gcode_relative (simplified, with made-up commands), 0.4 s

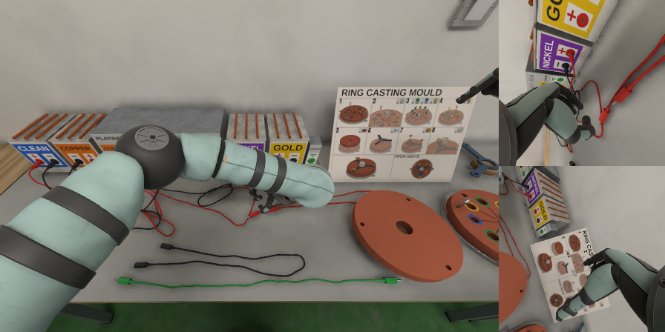R 471 -410 343, 11 -27 -96, 93 36 0, 61, tips 13 -11 103, 13 89 104, 5 37 63. L 477 -20 50, -20 42 -88, -90 -43 0, 8, tips 15 -25 90, 15 -54 92, 5 -37 63. Base. Head 0 34. Camera 184 -2 508, 70 0 -72, 0 -100 0

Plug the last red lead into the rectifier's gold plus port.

T1 G91 G1 X0.0 Y0.0 Z0.0 A0.0 B0.0 C0.0 S60.5
T2 G91 G1 X-4.5 Y0.9 Z-21.5 A0.1 B0.1 C1.2 S11.0
T2 M100 (thumb) -1.2 2.0 -0.3
T2 M100 (index) -1.1 -1.9 -0.6
